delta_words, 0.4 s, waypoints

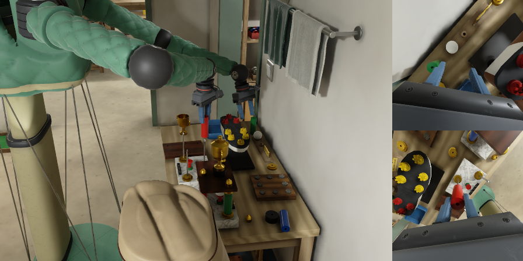R 32 706 1449, 0 100 0, -60 0 -80, 29. L 247 848 1781, 19 95 -24, -78 0 -62, 58. Base. Camera 980, 0 46 89, 100 0 0

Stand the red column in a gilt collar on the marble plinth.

R right 0 close 10 L right 46 down 36 near 13 tipaway 0 B500500500
